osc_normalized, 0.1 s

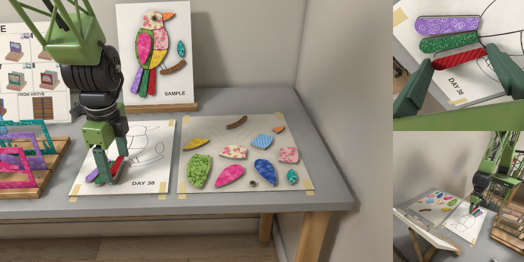R 825 178 27, 0 0 -100, 99 14 0, 82. Camera 358 -220 503, 77 31 -56, 35 -94 -4

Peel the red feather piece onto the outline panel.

[0.000, 0.004, -0.012, 0.000, 0.000, 0.000, -0.46]
